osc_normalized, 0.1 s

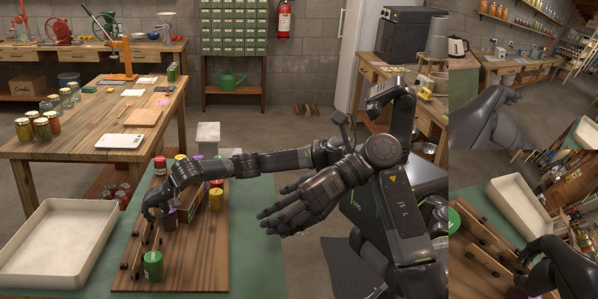R 651 -313 119, -8 -22 -97, 93 -36 1, 18, tips 15 31 125, 24 63 125, 7 63 126, -10 40 66, -22 39 59. L 483 173 445, 57 -57 -59, -73 -68 -5, 96, tips 15 12 123, 21 -106 124, 4 -106 125, -13 -107 122, -28 -104 102. Base. Camera 789 739 871, -30 -85 -43, -94 33 0

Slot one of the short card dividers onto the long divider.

[0.012, 0.016, -0.049, -0.006, 0.009, 0.008, 0.64, 0.000, 0.000, 0.000, 0.000, 0.000, 0.000, 0.000, 0.000, 0.000, 0.000, 0.000, 0.000, 0.000, 0.000, 0.000, 0.001, 0.004, -0.001, 0.000, 0.000, 0.000, -1.00, 0.000, 0.000, 0.000, 0.000, 0.000, 0.000, 0.000, 0.000, 0.000, 0.000, 0.000, 0.000, 0.000, 0.000, 0.000, 0.000, 0.000, 0.000]
